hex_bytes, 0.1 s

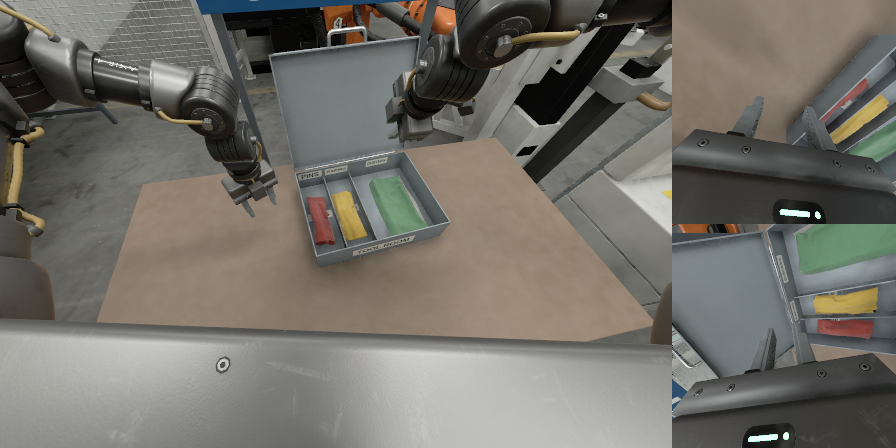R 129 325 461, -13 82 56, 14 58 -80, 24. L -198 497 366, 0 100 0, 79 0 61, 55. Base. Head 2 58. Camera 1492, 0 85 53, 100 0 0

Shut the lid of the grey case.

7C46EA81E8BB7F07E7C7F80D7728047FD7FD7B27FB800800800800800
